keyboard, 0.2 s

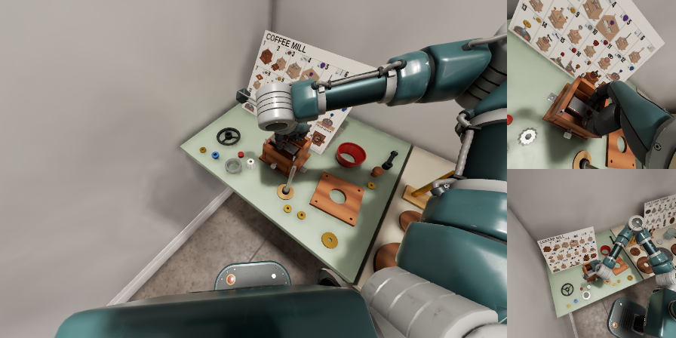R 95 403 359, 0 100 -1, 65 1 76, 21, tips 16 28 124, 24 65 125, 6 64 125, -10 40 59, -21 39 53. Base. Camera 516, 0 84 54, 100 0 0

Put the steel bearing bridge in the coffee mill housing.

> d12 f1 w15 x15 ring 0 0 -1
